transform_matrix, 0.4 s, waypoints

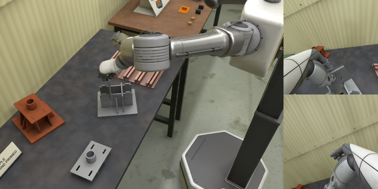R 656 -32 503, 13 88 -46, 99 -10 10, 104, tips 9 -10 133, 25 112 135, 7 113 135, -11 113 131. L 567 422 184, 24 -19 -95, -77 -64 -6, 0, tips 17 -41 134, 24 -58 136, 7 -56 135, -11 -40 63. Camera -120 1122 1037, 41 -58 -71, -82 -58 0
right matrix: -0.044 0.990 0.132 0.656 0.473 -0.096 0.876 -0.032 0.880 0.101 -0.464 0.503; gripper: 0.104; thumb: 0.009 -0.010 0.133; index: 0.025 0.112 0.135; middle: 0.007 0.113 0.135; ring: -0.011 0.113 0.131
left matrix: 0.598 -0.765 0.237 0.567 -0.744 -0.641 -0.191 0.422 0.298 -0.062 -0.952 0.184; gripper: 0.000; thumb: 0.017 -0.041 0.134; index: 0.024 -0.058 0.136; middle: 0.007 -0.056 0.135; ring: -0.011 -0.040 0.063

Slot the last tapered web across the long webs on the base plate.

right matrix: -0.044 0.990 0.132 0.655 0.473 -0.096 0.876 -0.032 0.880 0.101 -0.464 0.503
left matrix: 0.551 -0.796 0.251 0.568 -0.776 -0.599 -0.198 0.421 0.308 -0.086 -0.948 0.140; thumb: 0.021 -0.074 0.118; index: 0.022 -0.042 0.128; middle: 0.005 -0.041 0.126
